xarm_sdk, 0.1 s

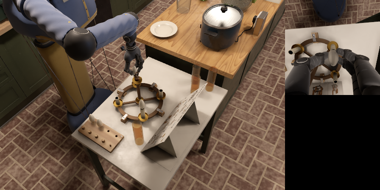R 551 -67 160, 1 0 -100, 27 96 0, 21, tips 0 -22 177, 15 20 178, -15 21 178. Base. Camera 1180 -1000 1255, -34 54 -77, 88 46 -7
arm.set_servo_cartesian([550.7, -67.3, 160.1, 179.8, 0.3, 164.1])
arm.set_gripper_position(115)
arm.move_thumb(0.0, -22.5, 176.6)
arm.move_index(15.2, 19.8, 178.4)
arm.move_middle(-15.2, 21.4, 177.8)
base.move(0.0, 0.0, 0.0)

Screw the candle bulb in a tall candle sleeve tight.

arm.set_servo_cartesian([551.2, -67.5, 160.1, 179.8, 0.2, 139.1])
arm.set_gripper_position(27)
arm.move_thumb(0.0, -10.2, 171.7)
arm.move_index(15.2, 10.5, 175.3)
arm.move_middle(-15.2, 13.9, 175.4)
